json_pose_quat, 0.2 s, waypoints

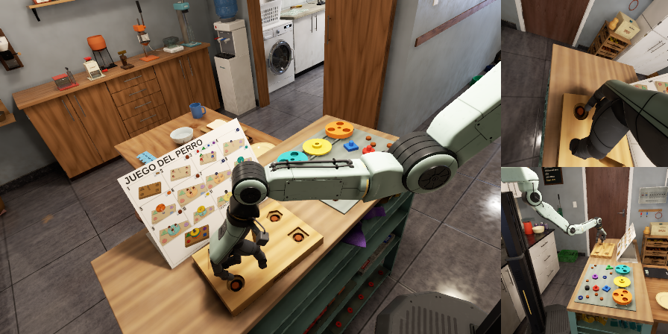R 647 345 978, -26 -15 -95, 81 51 -30, 45, tips 20 12 147, 19 101 149, 8 52 89, -13 49 79. Base. Camera 388 665 1590, 42 -69 -59, -89 -43 -13
{"arm": {"position": [0.647, 0.345, 0.978], "rotation": [0.077, -0.479, -0.864, 0.131], "gripper": 0.045, "thumb": [0.020, 0.012, 0.147], "index": [0.019, 0.101, 0.149], "middle": [0.008, 0.052, 0.089], "ring": [-0.013, 0.049, 0.079]}, "base": [0.000, 0.000, 0.000]}

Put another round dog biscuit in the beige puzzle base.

{"arm": {"position": [0.647, 0.345, 0.972], "rotation": [0.077, -0.479, -0.864, 0.136], "thumb": [0.019, 0.011, 0.148], "index": [0.019, 0.100, 0.149]}}
